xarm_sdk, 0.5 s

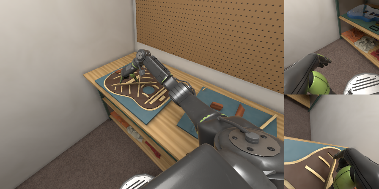R 647 -235 965, 20 -11 -97, 38 92 -3, 70, tips 15 -12 123, 16 103 125, 6 44 74, -10 40 66, -21 39 59. L 146 220 773, -8 -38 -92, -98 -13 14, 96, tips 15 12 123, 21 -106 124, 4 -106 125, -13 -107 122, -28 -104 102. Base. Head -29 46. Camera 91 -39 1432, 61 -33 -72, -48 -88 0
right.set_servo_cartesian([646.5, -234.8, 965.4, -178.5, 12.9, 157.8])
right.set_gripper_position(623)
right.move_thumb(15.2, -11.9, 123.1)
right.move_index(15.7, 103.3, 124.5)
right.move_middle(6.0, 43.5, 74.2)
right.move_ring(-9.7, 40.4, 65.9)
right.move_little(-21.2, 39.4, 59.3)
left.set_servo_cartesian([146.2, 220.4, 772.7, 171.3, -21.1, -79.2])
left.set_gripper_position(850)
left.move_thumb(15.0, 12.0, 123.1)
left.move_index(21.1, -105.7, 124.2)
left.move_middle(4.0, -106.2, 125.3)
left.move_ring(-12.5, -106.9, 121.6)
left.move_little(-28.1, -104.4, 102.2)
base.move(0.0, 0.0, 0.0)
head.move(-28.6, 45.7)

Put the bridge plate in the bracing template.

right.set_servo_cartesian([594.8, -289.7, 964.9, -178.5, 12.6, 152.9])
right.set_gripper_position(283)
right.move_thumb(16.4, 16.1, 107.1)
right.move_index(16.0, 78.1, 107.2)
right.move_middle(6.1, 43.5, 74.0)
right.move_ring(-9.7, 40.5, 65.8)
right.move_little(-21.2, 39.7, 58.8)
left.set_servo_cartesian([146.3, 220.5, 772.7, 171.3, -21.2, -79.3])
base.move(0.0, 0.1, 0.0)
head.move(-28.5, 45.7)
